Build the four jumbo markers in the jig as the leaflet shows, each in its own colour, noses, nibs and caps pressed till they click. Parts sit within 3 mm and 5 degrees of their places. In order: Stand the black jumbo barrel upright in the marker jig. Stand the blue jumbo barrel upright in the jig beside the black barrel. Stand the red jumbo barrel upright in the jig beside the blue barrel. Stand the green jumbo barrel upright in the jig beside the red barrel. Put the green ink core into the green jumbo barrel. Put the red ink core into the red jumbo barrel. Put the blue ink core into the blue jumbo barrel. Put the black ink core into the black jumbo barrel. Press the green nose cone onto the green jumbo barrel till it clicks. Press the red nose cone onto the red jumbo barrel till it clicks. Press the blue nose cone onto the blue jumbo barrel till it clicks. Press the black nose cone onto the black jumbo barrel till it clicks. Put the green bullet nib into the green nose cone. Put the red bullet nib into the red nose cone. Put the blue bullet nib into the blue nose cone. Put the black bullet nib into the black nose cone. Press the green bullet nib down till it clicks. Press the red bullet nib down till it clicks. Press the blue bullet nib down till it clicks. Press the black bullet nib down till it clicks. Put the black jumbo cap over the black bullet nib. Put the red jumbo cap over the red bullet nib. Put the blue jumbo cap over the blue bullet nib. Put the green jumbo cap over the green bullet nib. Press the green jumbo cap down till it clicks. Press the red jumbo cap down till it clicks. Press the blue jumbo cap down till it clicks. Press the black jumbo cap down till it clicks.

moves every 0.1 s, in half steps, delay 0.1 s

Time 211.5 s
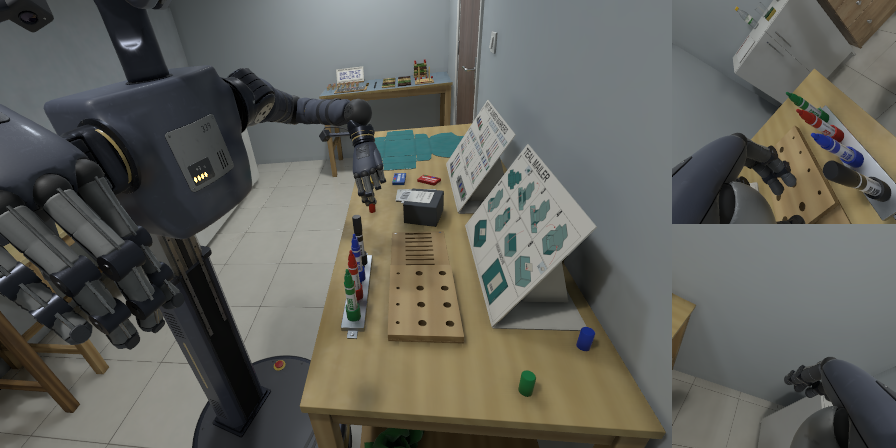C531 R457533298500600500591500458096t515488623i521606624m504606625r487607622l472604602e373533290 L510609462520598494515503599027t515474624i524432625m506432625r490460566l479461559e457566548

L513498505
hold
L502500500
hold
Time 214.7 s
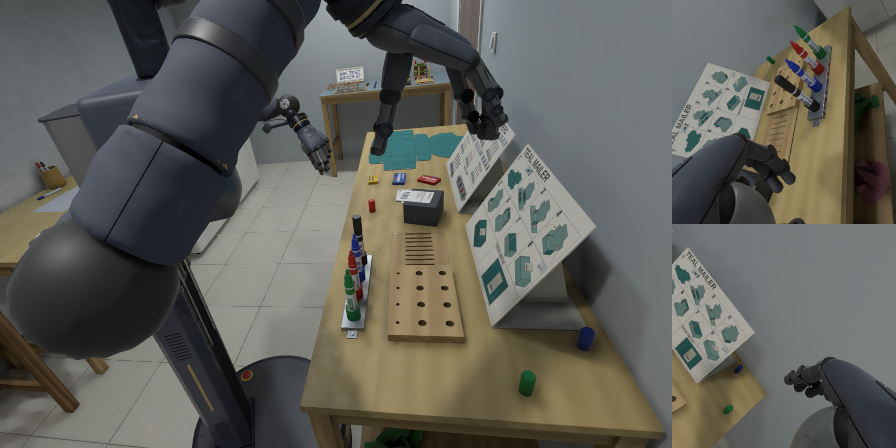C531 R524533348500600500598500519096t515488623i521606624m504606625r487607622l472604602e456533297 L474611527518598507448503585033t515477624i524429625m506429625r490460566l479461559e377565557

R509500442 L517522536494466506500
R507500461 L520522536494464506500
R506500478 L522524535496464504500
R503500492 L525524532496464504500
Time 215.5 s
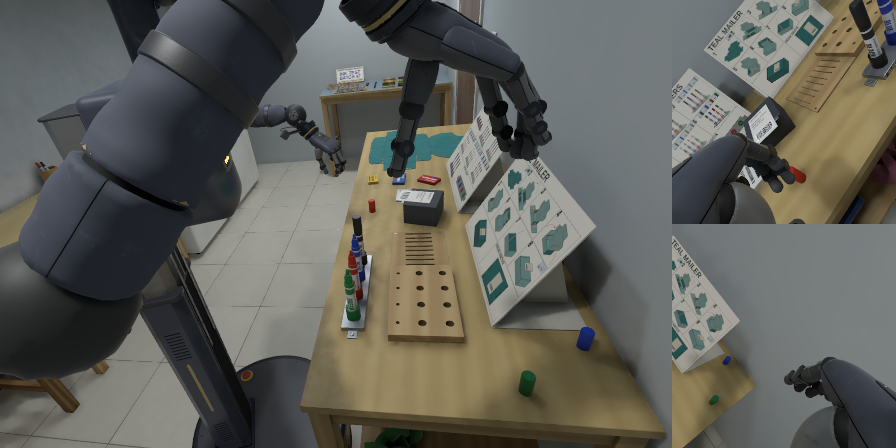C531 R526533334500600500598500519096t515488623i521606624m504606625r487607622l472604602e451535295 L483621541506600504412503547033t515477624i524429625m506429625r490460566l479461559e381564559

L536520515496464504500
L535518511494470503500
L535520508497476503500
L551526504499484501500e543560487
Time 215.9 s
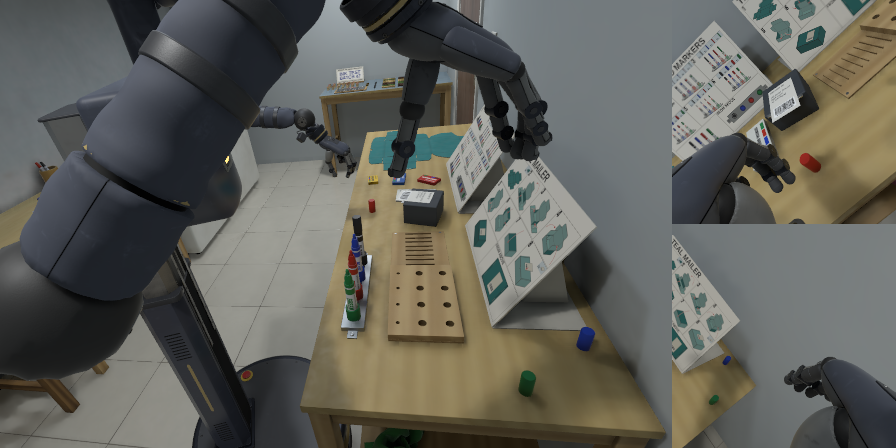C531 R526533334500600500598500519096t515488623i521606624m504606625r487607622l472604602e451535295 L490626545501600501403501523033t515477624i524429625m506429625r490460566l479461559e389563562

L567536498499492501500e556584475
L574544482
L572546471
L555542468
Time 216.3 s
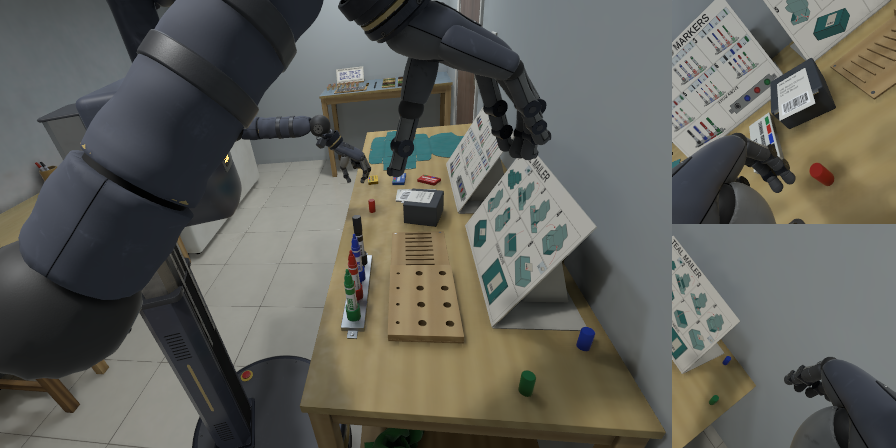C531 R526533334500600500598500519096t515488623i521606624m504606625r487607622l472604602e451534295 L504634544499600500401499515033t515477624i524429625m506429625r490460566l479461559e402579557

L535536470
L518526478
L506516486
L503508494
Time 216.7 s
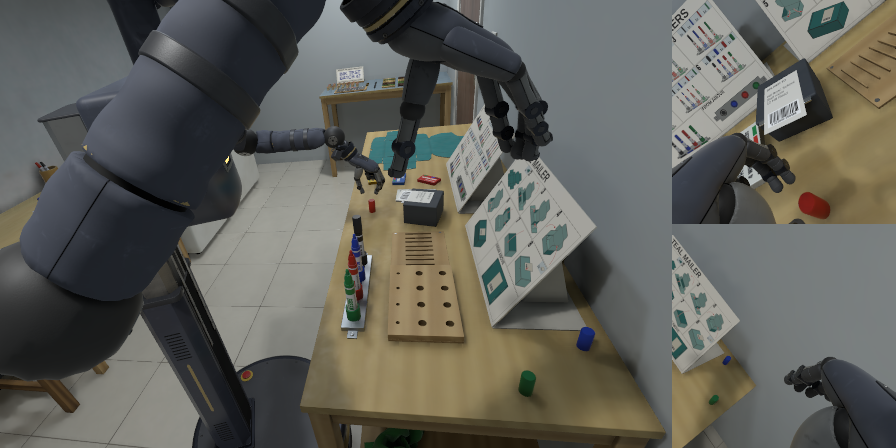C531 R526533334500600500598500519096t515488623i521606624m504606625r487607622l472604602e451535295 L513642537499600500401499515033t515477624i524429625m506429625r490460566l479461559e410588551

hold
hold
hold
hold
hold
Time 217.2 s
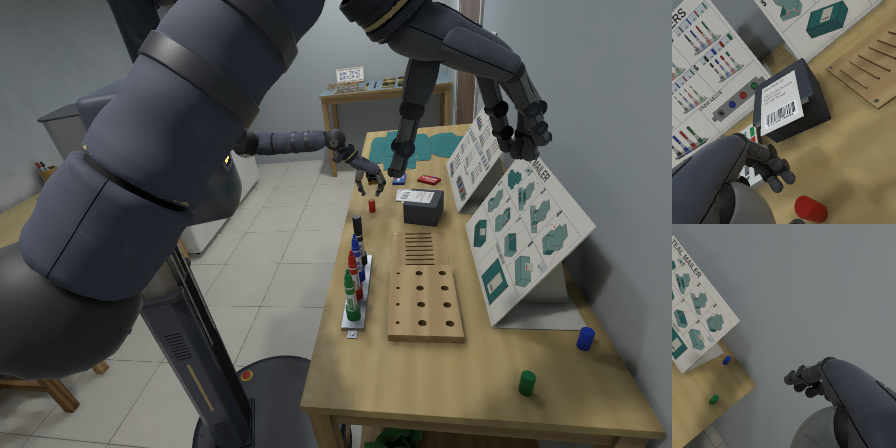C531 R526533334500600500598500519096t515488623i521606624m504606625r487607622l472604602e451535295 L513643537500600500401500515033t515477624i524429625m506429625r490460566l479461559e411589550

L500510500
L500522500
L500534500
L500542500t500496500i500504500m500504500
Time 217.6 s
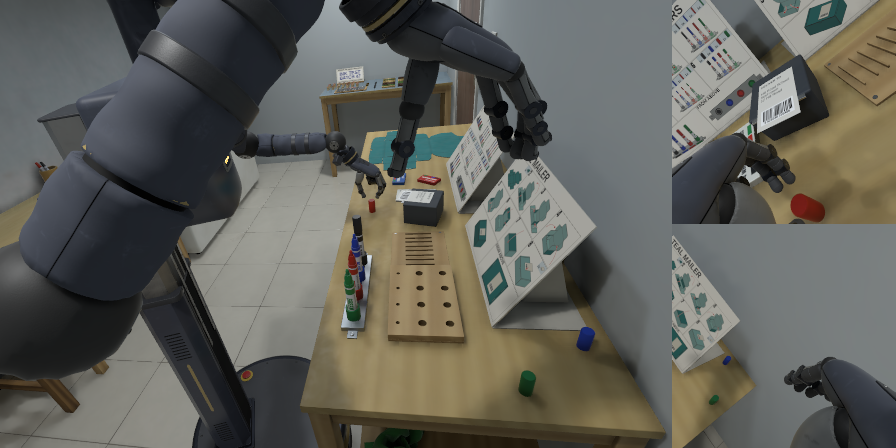C531 R526533334500600500598500519096t515488623i521606624m504606625r487607622l472604602e451535295 L513646537500600500401500515033t515477624i524429625m506429625r490460566l479461559e411590550

L500534500t500492500i500508500m500508500
L500522500t500495499i499502499m500502499r500500499
L500510500t500498500i500503500m500502500r499500500
Lt500497500i500505500m500505500
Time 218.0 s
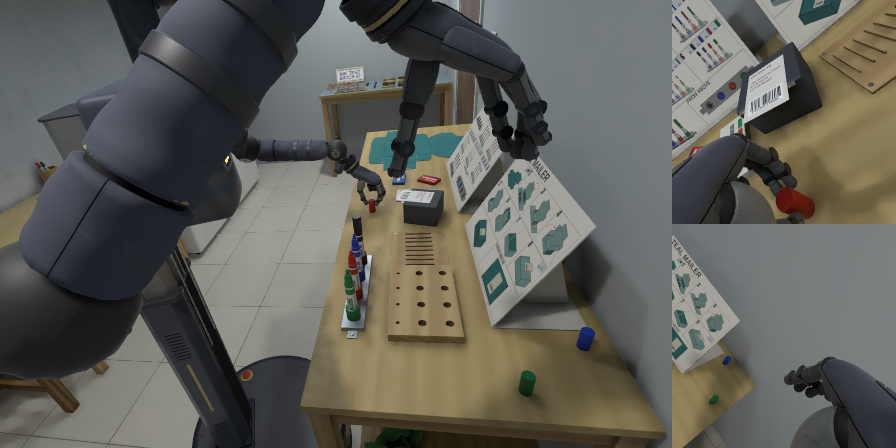C531 R526533334500600500598500519096t515488623i521606624m504606625r487607622l472604602e451535295 L513653537499600500401500515022t515471624i524434625m506434625r490460566l479461559e411593548

Lt500498501i500503501m500504501r500500501
L500500500t500497500i500505500m500505500
Li499502499m500500499
Lt501492497i499504498m500503498r500500498l500499498
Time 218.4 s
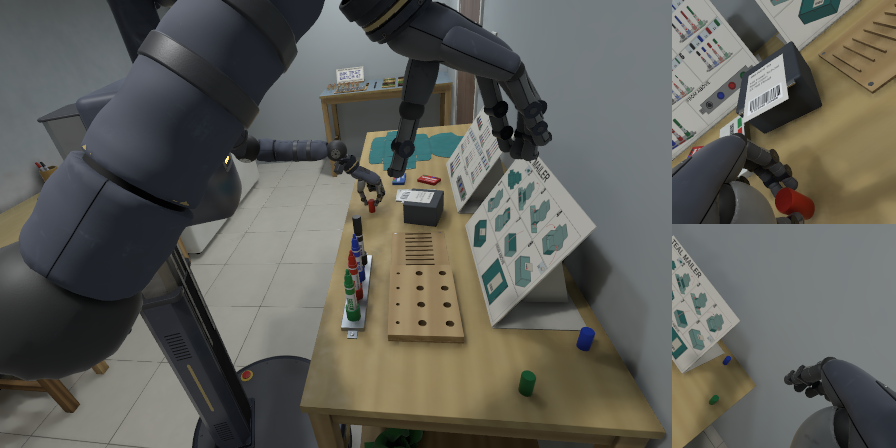C531 R526533334500600500598500519096t515488623i521606624m504606625r487607622l472604602e451535295 L513653537500600500401500515019t515471625i524437626m506437626r490460566l479461559e411593547

L500498500t501486496i499506498m500505498r500500497l501500497
L500488500m500505498
L499472499i499508498m500506498r500500497l501500497
L497450491t502487497m500507498r500500497
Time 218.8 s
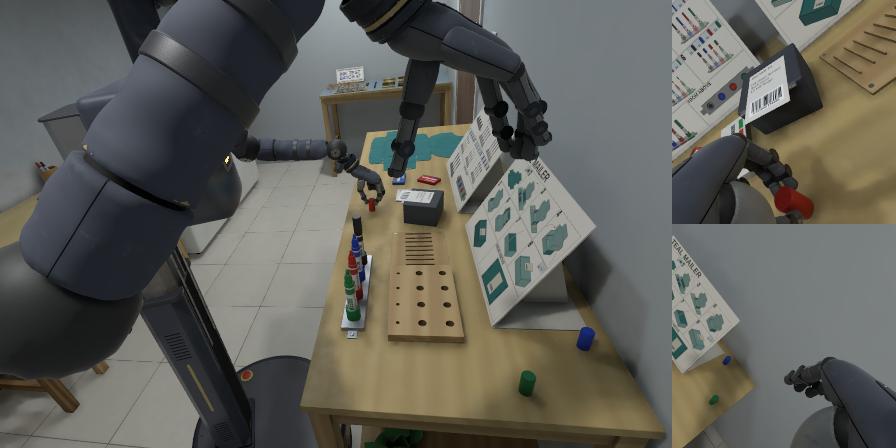C531 R526533334500600500598500519096t515488623i521606624m504606625r487607622l472604602e451535295 L513651537500600500401500515017t515469624i524437625m506437625r490460564l479461557e411592548

L496430482499502499500l500500498
L494420462499504499500r500500497l500500498
L489420439500506500500
L486426427500506500500t502487496m500506497r500499497l500499498
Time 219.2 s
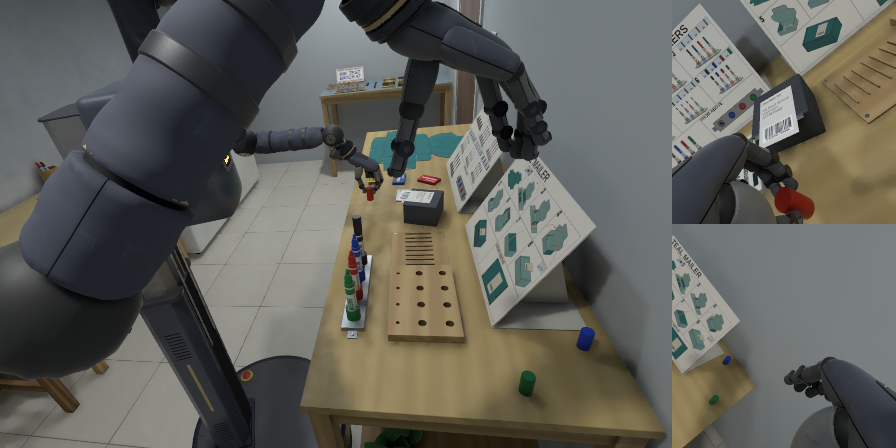C531 R526533334500600500598500519096t515488623i521606624m504606625r487607622l472604602e451535295 L512638532500600500401500516016t515469624i524438625m506438625r490460561l479461554e410589551

L485436418500506500500
L484444410499506501500
L483450409499508501500r500499498l500499499
L483456406500508500500
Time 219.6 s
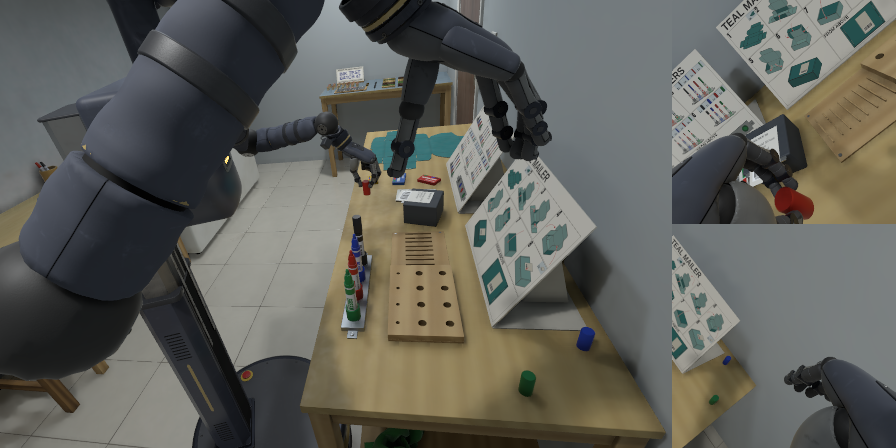C531 R526533334500600500598500519096t515488623i521606624m504606625r487607622l472604602e451535295 L509622511500600500402500522016t515469624i524438625m506438625r490459558l479460552e413589551

L483458403499506499500
L481462402499506499500r499499499l500499499
L481466402499508501500
L483468401499508501500
